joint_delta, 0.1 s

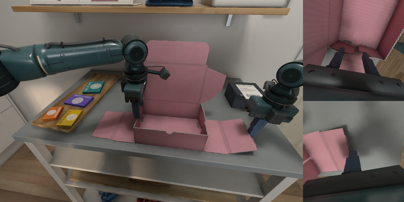R joints 107 54 -110 96 104 -80 39, 481 -274 859, 0 10 -100, -1 -100 -10, 0. L joints 101 30 -93 93 95 -90 -27, 492 109 903, 8 1 -100, -100 0 -8, 50. Torso joints 272. Base. Head 8 36. Camera 114 11 1216, 80 11 -59, 14 -99 0

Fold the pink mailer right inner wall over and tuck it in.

R482529536478597535435501 L486499492495498508494502 B500500500
